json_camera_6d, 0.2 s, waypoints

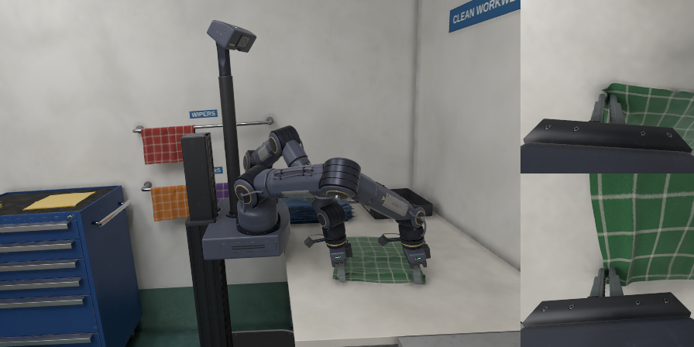R 501 337 1108, 21 94 25, 17 -29 94, 7. L 273 343 1150, 22 94 25, 16 -29 94, 9. Base. Camera 1420, -7 -97 -22
{"right": {"position": [0.501, 0.337, 1.108], "rotation": [-0.962, 0.159, 0.223, 0.170, -0.291, 0.942], "gripper": 0.007}, "left": {"position": [0.273, 0.343, 1.150], "rotation": [-0.963, 0.162, 0.216, 0.163, -0.289, 0.943], "gripper": 0.009}, "base": [0.000, 0.000, 0.000]}

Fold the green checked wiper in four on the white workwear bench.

{"right": {"position": [0.501, 0.340, 1.110], "rotation": [-0.962, 0.158, 0.223, 0.169, -0.297, 0.940], "gripper": 0.006}, "left": {"position": [0.273, 0.345, 1.155], "rotation": [-0.963, 0.162, 0.217, 0.163, -0.295, 0.941], "gripper": 0.007}, "base": [0.000, 0.000, -0.001]}
